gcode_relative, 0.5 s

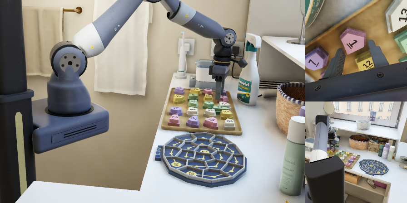R 559 -281 35, 1 0 -100, -93 -37 0, 47. Base. Camera -629 -1000 414, 71 64 -29, 68 -74 4

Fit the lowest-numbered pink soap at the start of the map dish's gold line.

G91 G1 X-0.2 Y-0.4 Z-1.2 A0.0 B0.0 C0.0 S32.2
